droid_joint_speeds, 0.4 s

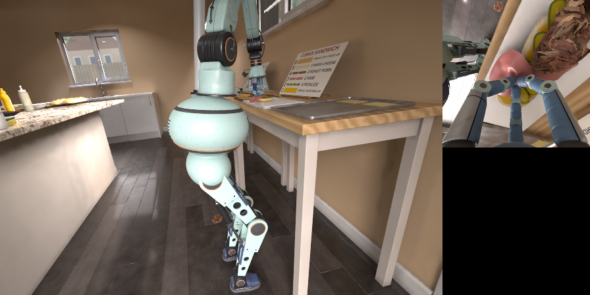R joints -46 15 134 -16 25 61, 236 251 932, 5 0 -100, 100 0 5, 4, tips 0 -10 145, 9 4 145, -8 4 145. Torso joints 289. Base. Camera -184 -825 1028, 16 93 -32, 98 -20 -9

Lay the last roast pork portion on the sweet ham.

[0.05, -0.06, -0.06, 0.19, 0.15, -0.23, 1.00, 0.000, 0.000, 0.000, 0.000, 0.000, 0.000, 0.000, 0.000, 0.000, 0.000, 0.000, 0.000, 0.000]
